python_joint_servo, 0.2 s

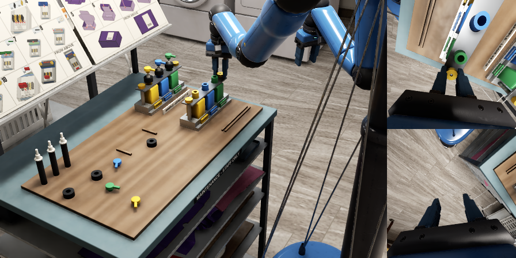R joints 28 -18 139 0 -112 0, 300 -336 165, 14 -8 -99, 48 88 -1, 53. L joints -37 39 59 0 -97 -33, 537 -132 129, 0 0 -100, 94 34 0, 24. Torso joints 804. Base. Camera -418 1220 941, 53 -66 -54, -79 -61 -3
right.servo_j([0.497, -0.306, 2.429, -0.006, -1.963, 0.002])
right.gripper.move(0.053)
left.servo_j([-0.651, 0.677, 1.022, 0.001, -1.701, -0.576])
left.gripper.move(0.024)
torso.move(0.804)
base.move(0.000, 0.000, 0.000)

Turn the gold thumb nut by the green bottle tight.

right.servo_j([0.500, -0.306, 2.429, -0.006, -1.963, 0.000])
left.servo_j([-0.653, 0.676, 1.023, 0.000, -1.702, -1.059])
left.gripper.move(0.016)
